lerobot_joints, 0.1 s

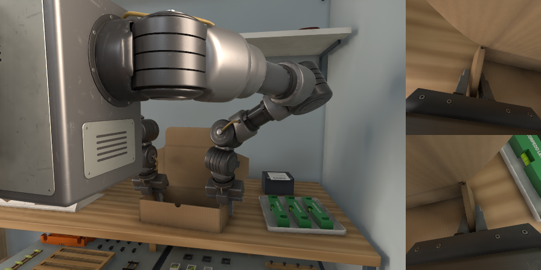R joints 89 35 -121 112 -51 -39 -19, 536 -248 30, 47 -1 -88, -2 -100 0, 9. L joints 90 -4 -122 92 -60 -26 5, 540 10 26, 43 -1 -90, -2 -100 0, 21. Torso joints 776. Base. Camera -276 -411 365, 95 29 -10, 29 -96 0
{"right_j1.pos": 88.7, "right_j2.pos": 34.9, "right_j3.pos": -121.5, "right_j4.pos": 112.3, "right_j5.pos": -51.2, "right_j6.pos": -39.3, "right_j7.pos": -18.7, "right_grip.pos": 8, "left_j1.pos": 89.8, "left_j2.pos": -3.9, "left_j3.pos": -121.6, "left_j4.pos": 92.0, "left_j5.pos": -60.5, "left_j6.pos": -26.4, "left_j7.pos": 4.9, "left_grip.pos": 19, "t1.pos": 775.6, "forward.pos": 0.0, "left.pos": 0.0, "turn_left.pos": 0.0}

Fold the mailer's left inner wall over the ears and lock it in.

{"right_j1.pos": 88.2, "right_j2.pos": 35.0, "right_j3.pos": -121.6, "right_j4.pos": 112.1, "right_j5.pos": -50.3, "right_j6.pos": -40.7, "right_j7.pos": -19.0, "right_grip.pos": 7, "left_j1.pos": 88.5, "left_j2.pos": -4.5, "left_j3.pos": -123.2, "left_j4.pos": 91.4, "left_j5.pos": -59.6, "left_j6.pos": -29.8, "left_j7.pos": 5.1, "left_grip.pos": 19, "t1.pos": 774.3, "forward.pos": 0.0, "left.pos": 0.0, "turn_left.pos": 0.0}
